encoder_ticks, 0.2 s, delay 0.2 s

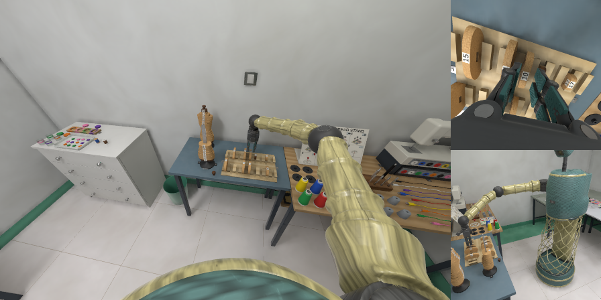R joints 88 33 69 53 102 71 -142, 970 -367 98, 0 0 -100, -34 -94 0, 29. Torso joints 723. Base. Head -10 40. Camera 134 -16 823, 75 -14 -64, -18 -98 0
3044,2421,2829,2647,3214,2853,435,29,723,0,0,2048,1932,2504

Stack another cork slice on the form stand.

3019,2410,2828,2626,3213,2832,428,29,723,0,0,2048,1932,2504
